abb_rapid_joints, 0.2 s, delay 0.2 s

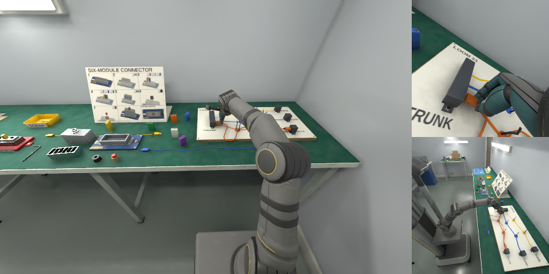R joints 14 30 31 70 -33 49 44, 633 54 43, 5 14 -99, 95 -31 0, 2, tips 3 31 103, 15 46 105, 5 44 107. Torso joints 275. Base. Camera 24 154 475, 75 -2 -66, -3 -100 0
MoveAbsJ [14.1,30.0,30.9,70.2,-33.1,49.3,43.5], vmax, fine, tool0;
g_MoveTo 1.9;
Set_thumb [3.1,30.7,103.0];
Set_index [15.1,46.4,105.4];
Set_middle [5.0,44.1,107.2];
Set_torso [275.1];
Set_base [0.0,0.0,0.0];

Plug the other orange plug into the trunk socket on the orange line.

MoveAbsJ [12.4,31.3,30.9,68.1,-33.6,50.1,44.2], vmax, fine, tool0;
g_MoveTo 0.0;
Set_thumb [15.3,56.4,92.0];
Set_index [16.5,27.7,96.5];
Set_middle [4.0,31.0,100.0];
Set_base [0.0,0.2,0.0];
